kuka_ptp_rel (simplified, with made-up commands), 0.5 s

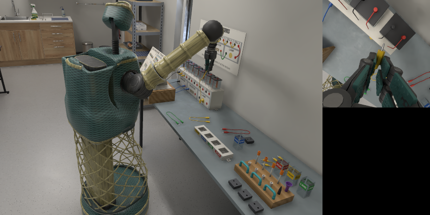R joints 141 30 37 96 -48 -69 34, 773 -207 346, 3 1 -100, 7 -100 0, 12. Torso joints 628. Base. Camera -793 -1291 957, 62 63 -46, 73 -68 5

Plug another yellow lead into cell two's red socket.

PTP_REL {A1 -5.13, A2 -4.23, A3 8.85, A4 -1.88, A5 -1.06, A6 -1.70, A7 -20.04}
GRIP(6.4)
